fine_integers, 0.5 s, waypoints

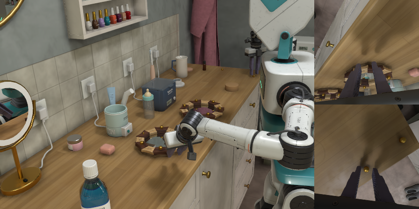R 122 -806 30, 0 -1 -100, -86 -51 0, 30. L 467 289 63, 33 -55 -76, 86 51 0, 29. Base. Camera 276 1338 715, 21 -90 -39, -98 -21 -5
12222,-80614,3018,27230,-15543,38,2988,46717,28882,6291,12387,21657,-4493,2884,0,0,0

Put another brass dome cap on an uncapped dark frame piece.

12282,-80551,1304,27246,-15540,45,2988,46751,28872,6271,12384,21659,-4493,2884,-1,-2,-1
